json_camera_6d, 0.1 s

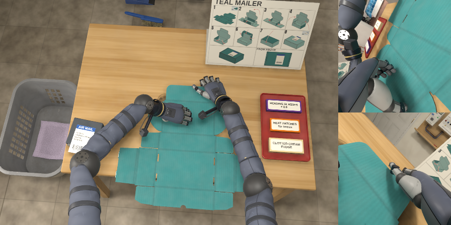R 163 -76 1539, -9 12 99, -33 -94 9, 0, tips 65 95 80, 23 80 106, 5 84 111, -13 79 106, -32 69 91. L 29 30 1472, 12 12 99, -97 -21 14, 76, tips 14 0 124, 21 -91 125, 4 -92 125, -12 -93 122, -28 -94 107. Base. Camera 2124, -1 -39 -92
{"right": {"position": [0.163, -0.076, 1.539], "rotation": [-0.941, 0.315, -0.123, -0.327, -0.941, 0.089], "gripper": 0.000, "thumb": [0.065, 0.095, 0.080], "index": [0.023, 0.080, 0.106], "middle": [0.005, 0.084, 0.111], "ring": [-0.013, 0.079, 0.106], "little": [-0.032, 0.069, 0.091]}, "left": {"position": [0.029, 0.030, 1.472], "rotation": [-0.225, 0.970, -0.092, -0.967, -0.211, 0.140], "gripper": 0.076, "thumb": [0.014, 0.000, 0.124], "index": [0.021, -0.091, 0.125], "middle": [0.004, -0.092, 0.125], "ring": [-0.012, -0.093, 0.122], "little": [-0.028, -0.094, 0.107]}, "base": [0.000, 0.000, 0.000]}

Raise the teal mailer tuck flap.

{"right": {"position": [0.163, -0.079, 1.540], "rotation": [-0.941, 0.315, -0.126, -0.327, -0.941, 0.085], "gripper": 0.000, "thumb": [0.065, 0.095, 0.080], "index": [0.023, 0.081, 0.105], "middle": [0.005, 0.084, 0.111], "ring": [-0.013, 0.079, 0.105], "little": [-0.031, 0.069, 0.091]}, "left": {"position": [0.027, 0.035, 1.486], "rotation": [-0.226, 0.969, -0.098, -0.967, -0.212, 0.139], "gripper": 0.076, "thumb": [0.015, -0.001, 0.124], "index": [0.021, -0.091, 0.125], "middle": [0.004, -0.092, 0.125], "ring": [-0.012, -0.093, 0.122], "little": [-0.028, -0.094, 0.108]}, "base": [0.000, 0.000, 0.000]}
